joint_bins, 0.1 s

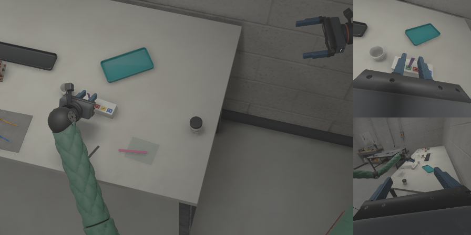R joints 20 42 22 111 -71 77 -38, 691 -475 320, 51 86 -9, 86 -50 5, 110. L joints 49 16 -18 74 61 -72 143, 1046 139 93, 48 -67 -56, -81 -58 0, 30. Torso joints 603. Camera 54 468 1746, 39 -28 -88, -58 -81 0

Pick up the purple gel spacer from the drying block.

128 128 128 128 128 128 128 255 128 128 128 128 128 128 128 1 128
